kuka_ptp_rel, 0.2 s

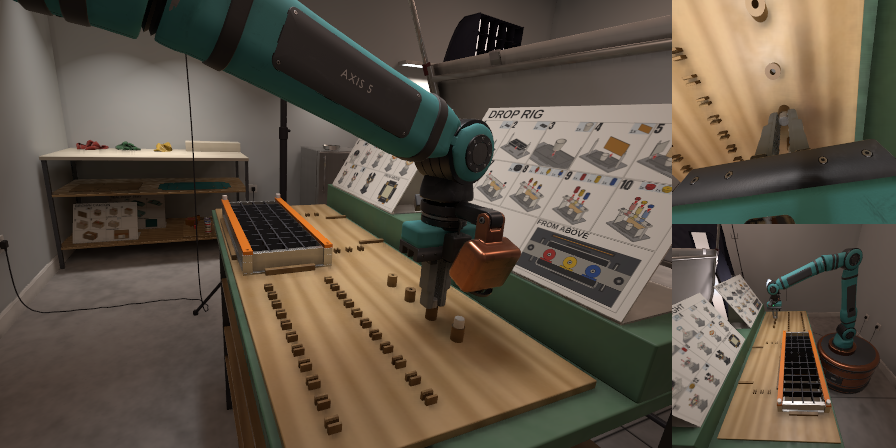R joints 2 7 104 0 69 98, 712 -24 47, 0 0 -100, 99 -17 0, 12. Camera 314 -360 299, 52 81 -27, 85 -53 5

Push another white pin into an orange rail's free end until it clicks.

PTP_REL {A1 -0.11, A2 -0.80, A3 -2.03, A4 0.00, A5 2.82, A6 0.10}
GRIP(0.1)
